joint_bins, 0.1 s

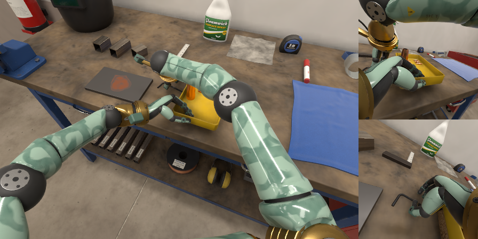R joints 106 10 48 44 90 66 -75, 594 -202 914, 23 12 -97, 45 -90 -1, 11, tips 14 23 90, 14 55 91, 5 36 62. L joints 95 -2 60 54 24 -38 -40, 415 -179 954, -55 -69 -47, -71 68 -18, 0, tips 13 -30 104, 17 -43 105, 3 -42 104. Torso joints 629. Camera 129 -31 1362, 56 -24 -79, -39 -92 0

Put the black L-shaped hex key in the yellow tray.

125 127 127 127 127 126 129 35 128 128 128 128 128 128 128 128 128 128 128 128 128 128 128 128 0 128 128 128 128 128 128 128 128 128 128
